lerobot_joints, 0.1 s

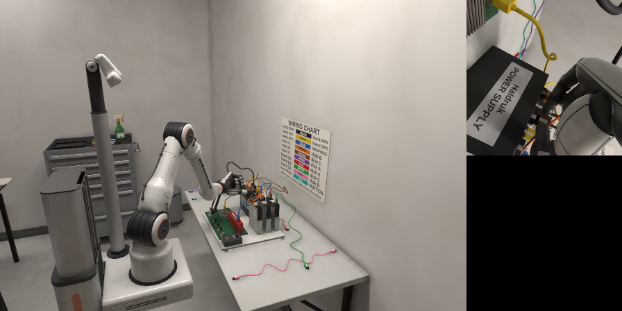R joints -49 34 116 41 -61 -79, 631 453 155, 97 -14 -20, 14 99 -1, 7, tips 23 46 155, 25 84 156, 9 64 88, -15 62 79, -31 59 72. Torso joints 485. Base. Camera 33 -931 814, 33 90 -29, 94 -34 -1
{"j1.pos": -49.0, "j2.pos": 33.6, "j3.pos": 116.2, "j4.pos": 40.8, "j5.pos": -61.3, "j6.pos": -78.9, "grip.pos": 5, "thumb_x.pos": 23.4, "thumb_y.pos": 46.0, "thumb_z.pos": 154.9, "index_x.pos": 25.3, "index_y.pos": 84.4, "index_z.pos": 156.5, "middle_x.pos": 8.9, "middle_y.pos": 64.5, "middle_z.pos": 88.5, "ring_x.pos": -14.8, "ring_y.pos": 61.5, "ring_z.pos": 79.5, "little_x.pos": -31.3, "little_y.pos": 59.1, "little_z.pos": 72.2, "t1.pos": 484.6, "forward.pos": 0.0, "left.pos": 0.0, "turn_left.pos": 0.0}

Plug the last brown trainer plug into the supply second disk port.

{"j1.pos": -47.0, "j2.pos": 32.6, "j3.pos": 117.2, "j4.pos": 34.0, "j5.pos": -58.6, "j6.pos": -75.9, "grip.pos": 0, "thumb_x.pos": 26.2, "thumb_y.pos": 63.3, "thumb_z.pos": 147.1, "index_x.pos": 28.3, "index_y.pos": 68.9, "index_z.pos": 148.0, "middle_x.pos": 8.9, "middle_y.pos": 64.5, "middle_z.pos": 88.6, "ring_x.pos": -14.5, "ring_y.pos": 62.0, "ring_z.pos": 78.5, "little_x.pos": -30.5, "little_y.pos": 59.0, "little_z.pos": 72.4, "t1.pos": 484.5, "forward.pos": -0.1, "left.pos": -0.1, "turn_left.pos": 0.0}
